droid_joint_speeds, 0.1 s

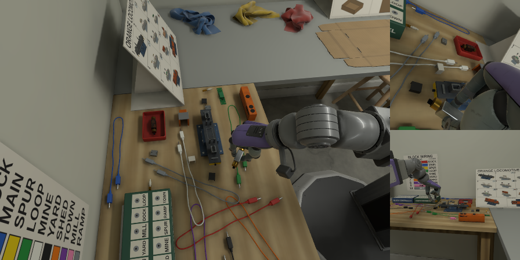R joints 8 101 30 -19 -69 31, 643 -129 87, -1 0 -100, 79 -62 0, 0, tips 15 37 122, 16 63 122, 7 32 71, -8 28 65, -17 31 56. Torso joints 495. Base. Camera 804 128 625, -8 -55 -83, -99 14 0

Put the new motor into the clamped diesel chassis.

[0.39, 0.03, 0.086, 0.70, 0.22, -1.20, 1.00, 0.000, 0.000, 0.000, 0.000, 0.000, 0.000, 0.000, 0.000, 0.000, 0.000, 0.000, 0.000, 0.000, 0.000, 0.000, 0.000, 0.000, 0.000, 0.00]
